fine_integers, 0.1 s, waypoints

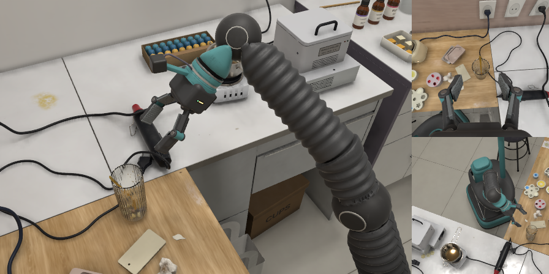R 648 -17 978, 52 48 -70, 68 -73 1, 73. Camera 394 450 1499, 22 -67 -71, -95 -31 1
64757,-1735,97798,-24836,-9811,-10402,7310

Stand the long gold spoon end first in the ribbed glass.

64268,-2202,98221,-24759,-9845,-10466,9600
